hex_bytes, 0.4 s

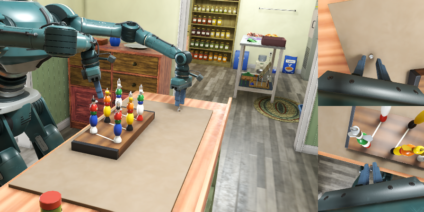R -213 380 1188, 26 97 5, 17 0 -98, 11. L 125 453 1365, 0 100 0, -60 0 -80, 30. Base. Camera 508, 2 33 94, 100 -6 0

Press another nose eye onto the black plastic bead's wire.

80E96061C8E87ED492FF3800800800800800800B95800800800
